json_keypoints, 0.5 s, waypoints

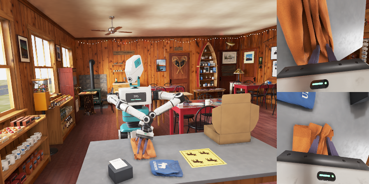R 596 -30 27, 13 -28 -95, -4 -96 28, 32. L 367 -17 29, 5 -50 -86, -4 -87 50, 28. Base. Camera 1903 -193 672, -98 12 -13, 13 99 -4
{"right": {"points": [579.8, 3.3, 140.9, 596.9, -5.4, 19.7, 594.9, -55.0, 34.0]}, "left": {"points": [360.9, 43.7, 132.8, 366.3, -37.4, 41.3, 368.1, 4.3, 17.1]}, "base": [0.0, 0.0, 0.000]}

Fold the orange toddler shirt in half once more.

{"right": {"points": [588.7, 7.2, 153.4, 605.1, 18.0, 32.3, 604.0, -33.3, 38.6]}, "left": {"points": [360.3, 57.9, 159.0, 365.3, -7.8, 55.9, 366.5, 37.2, 38.5]}}
